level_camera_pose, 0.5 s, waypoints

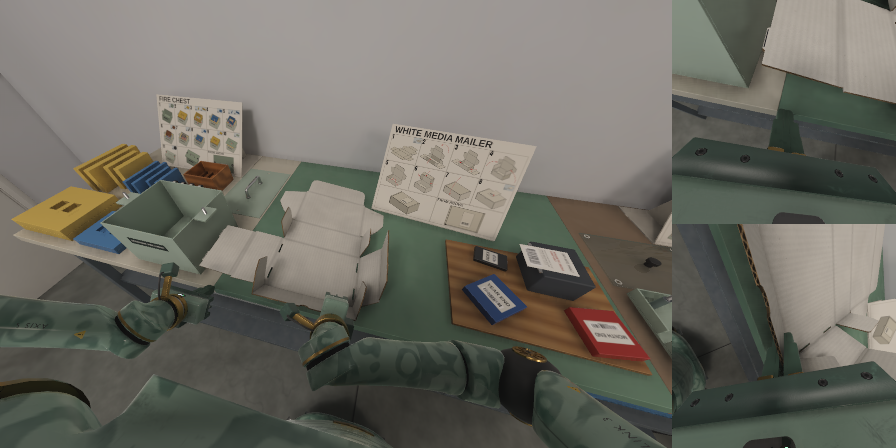R -13 528 233, -1 73 68, 25 -66 71, 3. L -336 546 287, 4 70 71, 97 15 -20, 0. Base. Head 14 46. Camera 1422, 0 72 70, 100 0 0
R497632308499573568525434571003 L416636322504570571597515480000 B500500500 E500500

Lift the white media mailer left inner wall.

R497632308499573568526434571000 L418635333504570571597515480000 E499500
